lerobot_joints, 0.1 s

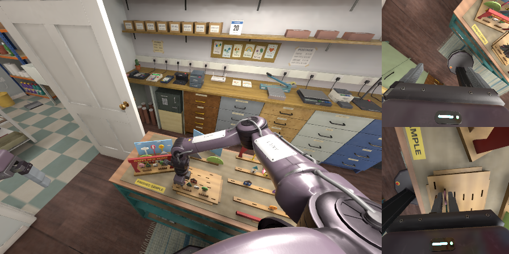R joints 73 26 -108 84 -62 -12 -84, 451 -107 60, 1 -1 -100, 77 -64 1, 13. L joints -15 135 21 113 -70 39 134, 419 344 430, 0 0 -100, -1 -100 0, 110. Torso joints 894. Base. Head -22 42. Camera 122 -18 776, 69 -29 -67, -38 -93 1
{"right_j1.pos": 73.3, "right_j2.pos": 26.1, "right_j3.pos": -108.3, "right_j4.pos": 83.5, "right_j5.pos": -62.5, "right_j6.pos": -12.4, "right_j7.pos": -83.7, "right_grip.pos": 12, "left_j1.pos": -15.4, "left_j2.pos": 135.4, "left_j3.pos": 20.8, "left_j4.pos": 112.6, "left_j5.pos": -69.8, "left_j6.pos": 38.9, "left_j7.pos": 134.3, "left_grip.pos": 100, "t1.pos": 894.3, "forward.pos": 0.0, "left.pos": 0.0, "turn_left.pos": 0.0, "pan.pos": -22.2, "tilt.pos": 42.1}

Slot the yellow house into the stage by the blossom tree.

{"right_j1.pos": 73.4, "right_j2.pos": 26.3, "right_j3.pos": -108.3, "right_j4.pos": 84.0, "right_j5.pos": -62.6, "right_j6.pos": -12.5, "right_j7.pos": -83.5, "right_grip.pos": 12, "left_j1.pos": -15.2, "left_j2.pos": 135.3, "left_j3.pos": 20.7, "left_j4.pos": 112.8, "left_j5.pos": -69.8, "left_j6.pos": 38.8, "left_j7.pos": 134.3, "left_grip.pos": 100, "t1.pos": 894.5, "forward.pos": -0.1, "left.pos": -0.1, "turn_left.pos": 0.0, "pan.pos": -22.2, "tilt.pos": 42.1}
